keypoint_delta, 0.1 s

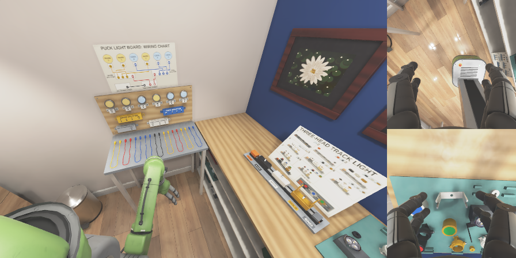R 665 669 -128, 0 100 0, -37 -1 93, 94, tips 18 -55 147, 18 55 146, -18 54 147, -18 -55 147. L -161 697 317, 0 100 0, 98 0 -22, 126, tips 18 74 147, 18 -74 147, -18 -74 147, -18 74 147. Base. Camera 775, 0 62 79, 100 0 0

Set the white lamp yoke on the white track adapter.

R500512502504499495501501503t500500500i500500500m500500500r500500500 L500500500501500500501500500 B500500500
